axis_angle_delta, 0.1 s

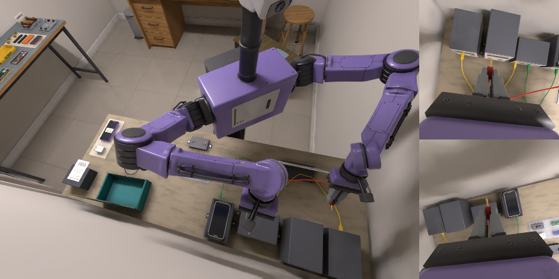R 488 -202 1217, 32 -27 -91, -65 -76 0, 12. L 533 104 1113, 34 -28 -90, -63 -78 0, 12. Base. Camera 499 -273 1851, -45 8 -89, 38 92 -10

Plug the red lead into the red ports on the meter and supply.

right position: -0.1 -0.1 0.0; rotation: 0.90 -0.37 0.23 0.1; gripper: 0.0
left position: 0.0 -0.2 0.0; rotation: 0.99 -0.12 0.11 0.1; gripper: 0.0
base: 0.0 0.0 2.5
